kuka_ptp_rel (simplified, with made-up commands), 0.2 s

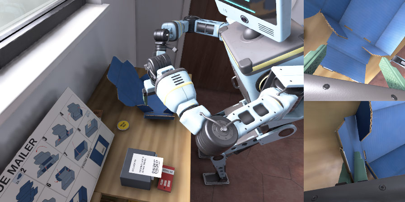R joints 106 54 -74 110 -83 72 -126, 496 -175 65, 1 47 -88, 2 88 47, 2. L joints 119 37 -74 100 96 -96 -8, 518 137 138, -4 -18 -98, -95 -30 10, 104. Torso joints 311. Base. Camera 569 749 719, -3 -72 -70, -100 0 4

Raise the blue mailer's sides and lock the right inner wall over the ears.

R: PTP_REL {A1 -0.01, A2 0.05, A3 0.01, A4 0.06, A5 -0.01, A6 -0.02, A7 0.01}
R: GRIP(0.0)
L: PTP_REL {A1 0.15, A2 -3.74, A3 -2.26, A4 -4.01, A5 -2.88, A6 -0.99, A7 -13.75}
L: GRIP(110.0)
